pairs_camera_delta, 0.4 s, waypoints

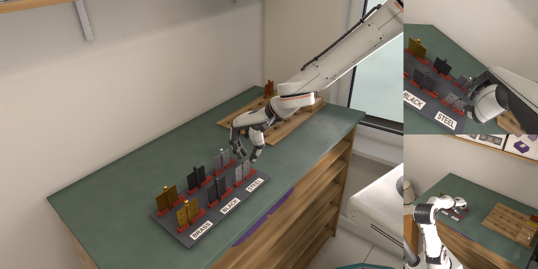R 151 68 964, 6 83 56, -70 -36 61, 21, tips 21 45 177, 34 87 178, 9 88 178, -14 58 84, -31 56 76. Base. Camera 671, -11 -85 -51

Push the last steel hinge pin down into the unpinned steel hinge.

position x=+75 y=-71 z=+69 rotation rx=-0.1 ry=+0.1 rz=-0.1 grip=+2 thumb thumb_x=+0 thumb_y=+0 thumb_z=+0 index index_x=+0 index_y=+2 index_z=+0 middle middle_x=+0 middle_y=+1 middle_z=+0 ring ring_x=+0 ring_y=+1 ring_z=+9 little little_x=+1 little_y=+0 little_z=+6 | base forward=+0 left=+0 turn_left=+0.0
